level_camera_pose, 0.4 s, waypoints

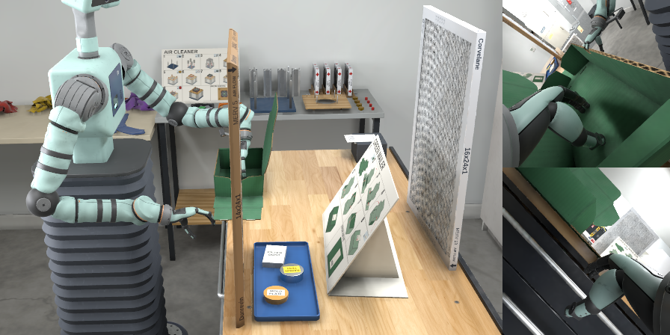R -170 928 1718, 58 81 8, 80 -59 10, 63, tips 13 1 105, 18 77 105, 4 77 105. L -48 856 1981, 7 100 -1, 2 1 100, 51, tips 12 -7 105, 17 -71 106, 3 -71 105. Base. Camera 1821, -1 39 92, 100 2 0
R457732680558581508580441510063t500500500i500500500m500500500 L488714745507600499502501600051t500500500i500500500m500500500 B500500500

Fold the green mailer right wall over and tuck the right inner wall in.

R463733680558581507580441510063t500499499m500500501 L488716746507600500501500600056t501504500i501499500m500499500
